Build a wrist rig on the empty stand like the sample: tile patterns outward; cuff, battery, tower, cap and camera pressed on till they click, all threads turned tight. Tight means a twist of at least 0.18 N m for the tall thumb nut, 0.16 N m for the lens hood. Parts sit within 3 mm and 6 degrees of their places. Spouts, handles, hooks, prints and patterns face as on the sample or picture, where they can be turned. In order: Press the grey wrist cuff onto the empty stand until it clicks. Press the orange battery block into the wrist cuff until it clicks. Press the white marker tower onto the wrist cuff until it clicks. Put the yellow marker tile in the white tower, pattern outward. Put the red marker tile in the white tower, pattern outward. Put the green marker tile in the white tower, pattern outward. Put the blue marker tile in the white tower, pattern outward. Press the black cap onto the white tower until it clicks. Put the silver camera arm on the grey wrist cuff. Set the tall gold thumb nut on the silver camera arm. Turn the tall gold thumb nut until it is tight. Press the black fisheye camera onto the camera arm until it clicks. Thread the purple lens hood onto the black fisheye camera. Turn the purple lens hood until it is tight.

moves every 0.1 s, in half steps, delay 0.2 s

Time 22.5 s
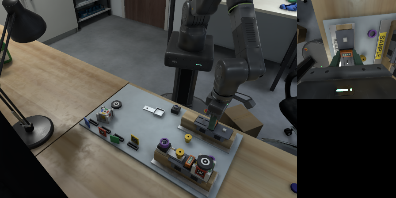C542 R562650382500600500443500418038e571524445

R499494503
hold
hold
R499494503501500502511
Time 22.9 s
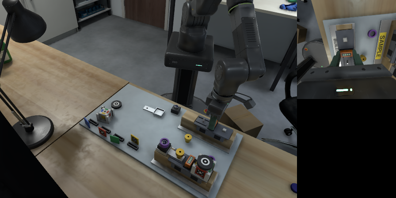C542 R562650382500600500443500418038e571524445

hold
hold
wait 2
R499498503500500500500
R498496501
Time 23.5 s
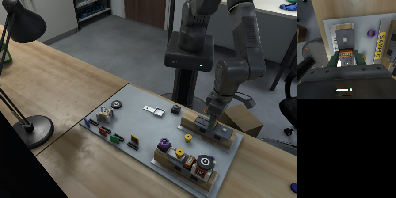C542 R562649382500600500443500418049e571523445

R498484501
R489474504
R467468510500498500500
R438474516500494500505
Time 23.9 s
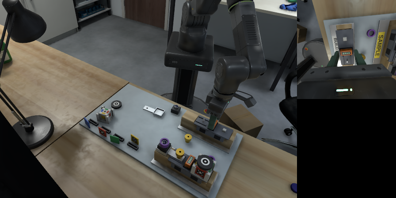C542 R561646382500600500443500418049e570522447

R410486522500492500500
R392498526500492500500
R387504528500492500500
R385504529500492500500
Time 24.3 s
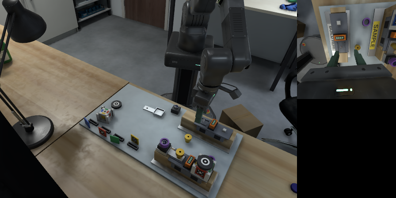C542 R543643386500600500447500415054e561519449

R385504529501492502500
R384504527501492502500
R386504526500492500500
R385504529498492501500
